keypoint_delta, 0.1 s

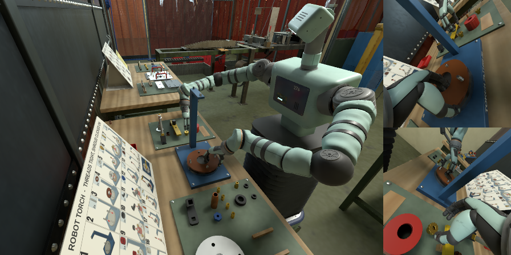R -21 558 872, 0 100 0, -1 0 -100, 37, tips 13 14 104, 20 64 105, 5 64 105. L 110 582 597, -2 100 -1, 91 2 -42, 40, tips 12 -13 104, 20 -66 105, 5 -66 105. Base. Camera 624, 1 55 84, 100 -1 0

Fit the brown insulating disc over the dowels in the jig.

R500500500500500495500500504t500501500i500500500m500500500 L500505500487499507514499494t501481497i499510498m499510497 B500500500
